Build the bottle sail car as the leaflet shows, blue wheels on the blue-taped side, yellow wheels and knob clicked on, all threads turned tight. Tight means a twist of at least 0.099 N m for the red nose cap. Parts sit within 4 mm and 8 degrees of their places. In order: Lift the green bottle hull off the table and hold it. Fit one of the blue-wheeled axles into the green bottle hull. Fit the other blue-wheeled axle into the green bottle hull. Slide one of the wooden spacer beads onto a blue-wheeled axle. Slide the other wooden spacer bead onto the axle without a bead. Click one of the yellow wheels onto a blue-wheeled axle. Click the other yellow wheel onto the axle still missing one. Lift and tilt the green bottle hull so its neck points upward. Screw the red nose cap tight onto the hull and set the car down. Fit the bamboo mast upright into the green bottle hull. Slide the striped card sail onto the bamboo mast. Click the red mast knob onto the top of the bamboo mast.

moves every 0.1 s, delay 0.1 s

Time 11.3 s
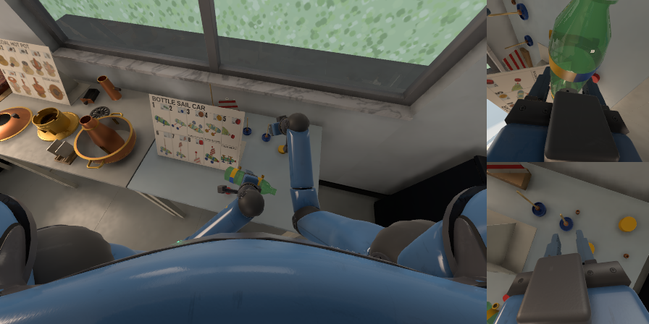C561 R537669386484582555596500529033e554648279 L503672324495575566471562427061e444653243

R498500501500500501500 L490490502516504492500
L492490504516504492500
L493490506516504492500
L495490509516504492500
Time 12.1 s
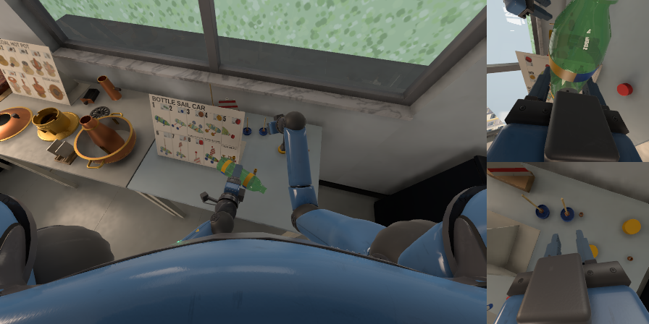C561 R535669388483582555596500529033e553647281 L497663329519534592484594469061e423647226

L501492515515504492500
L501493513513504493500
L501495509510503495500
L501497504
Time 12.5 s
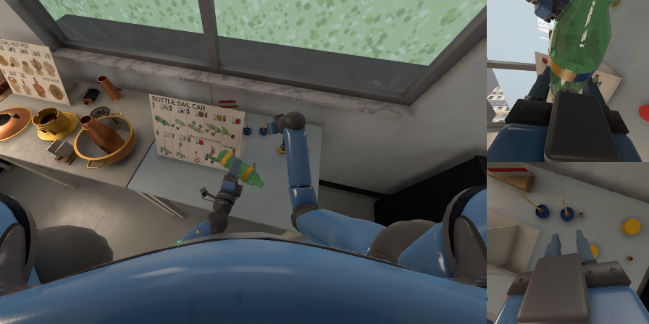C561 R535669388483582555596500529033e553647281 L497660335527510596494599492061e425647222

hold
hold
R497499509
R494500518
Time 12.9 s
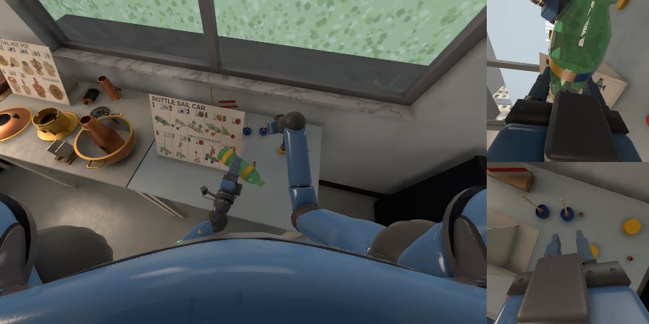C561 R535669388483582555596500529033e553647280 L497659337528505596496600496061e427647222

R492499525
R491499527
R492499523
R495499516
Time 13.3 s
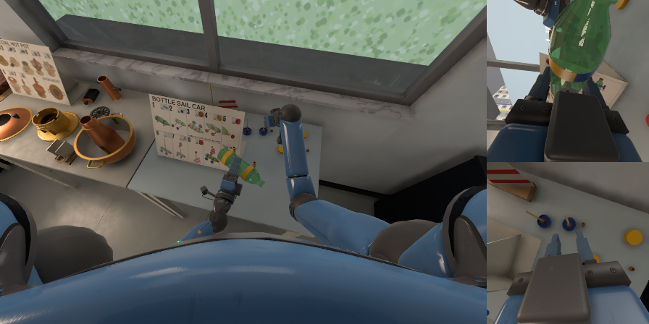C561 R532669397483582555596500529033e552644289 L497659336528505596496600496061e426647222

R498499508
R499499502
hold
hold
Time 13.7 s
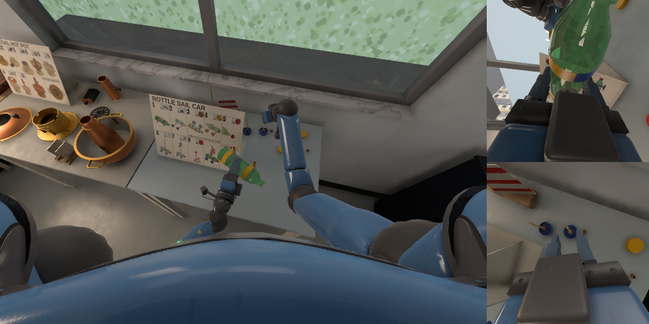C561 R530669402483582555596500529033e551641293 L497659336528505596496600496061e426647222

R499508505
R498516511
R497518512
R497516512
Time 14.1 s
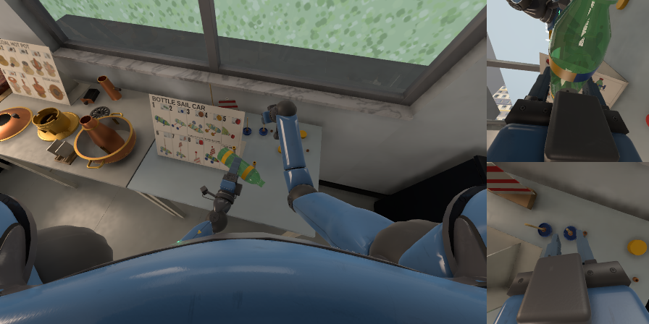C561 R530672404483582555596500529033e550641295 L497659337528505596496600496061e426647222

R497515510
R497512508
R498506504
hold
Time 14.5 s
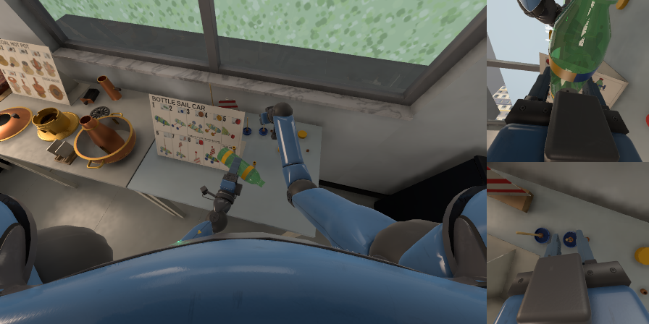C561 R528679409483582555596500529033e550639298 L497659336528505596496600496061e426647222

hold
R500500500501500500467
hold
hold
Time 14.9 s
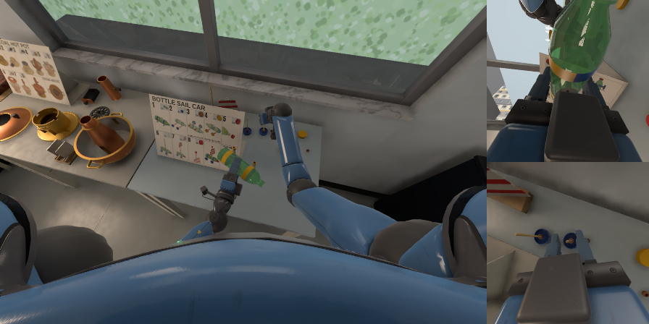C561 R528679409483582555596500529033e550639298 L497659336528505596496600496061e426647222

hold
hold
hold
hold
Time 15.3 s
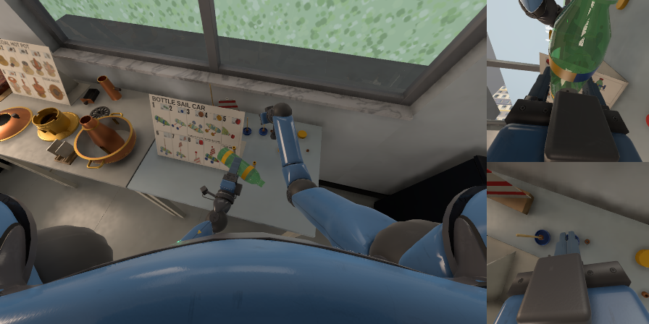C561 R528679409483581556596500529004e550639298 L497659337528505596496600496061e426647222

hold
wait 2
R501493498
R501486494
R502486484
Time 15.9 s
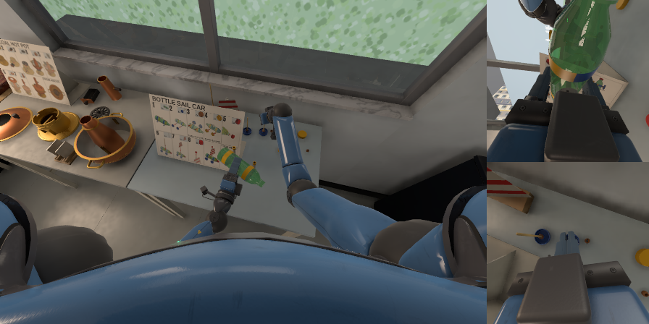C561 R528678409483581556596500529003e550639297 L497659336528505596496600496061e426647222

R504492471
R508496461
R511499457
R513500456
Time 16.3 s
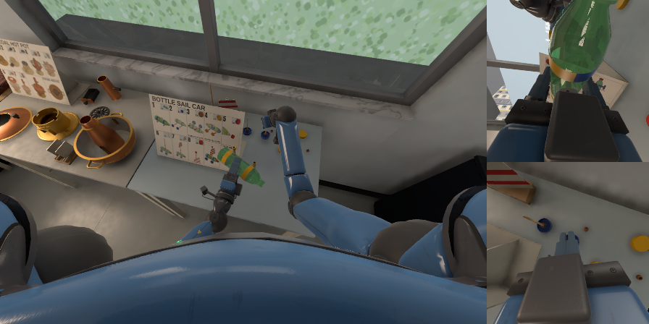C561 R530674397483581556596500529003e551644288 L497659336528505596496600496061e427647222

R516500457
R518500459
R518500462
R516500467
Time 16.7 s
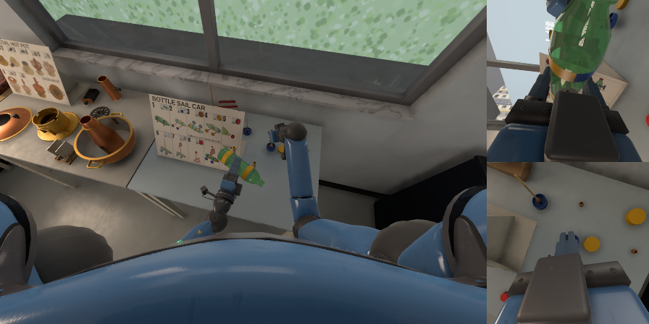C561 R537674378483581556596500529003e555651270 L497659336528505596496600496061e426647222

R513500473
R510500480501500500500
R506501486
R503500493
